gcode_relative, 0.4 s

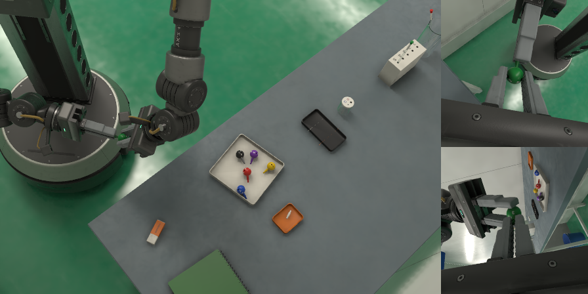R 414 373 142, 16 98 -9, 0 -9 -100, 5. L 425 409 143, -11 -64 -76, -99 15 1, 22. Camera 928 605 1246, -42 3 -91, -7 100 7

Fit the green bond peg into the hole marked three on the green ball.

T1 G91 G1 X2.0 Y9.0 Z-0.8 A0.0 B0.0 C0.0 S0.0
T2 G91 G1 X0.0 Y0.0 Z0.0 A0.0 B0.0 C0.0 S0.0
